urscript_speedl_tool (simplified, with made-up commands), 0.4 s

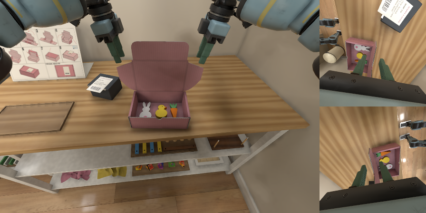R 152 224 456, -18 98 0, -3 0 -100, 37. L -149 224 461, 17 99 -1, 5 0 100, 38. Base. Head 0 47. Camera 468, 0 73 68, 100 0 0

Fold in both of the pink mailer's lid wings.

right: speedl(in_tool([0.000, 0.000, 0.000, 0.00, 0.00, 0.00]), a=5)
right: rq_move(169)
left: speedl(in_tool([0.001, 0.003, -0.001, 0.00, -0.01, -0.04]), a=5)
left: rq_move(167)
set_base([0.000, 0.000, 0.000])
set_head([0.00, 0.00])
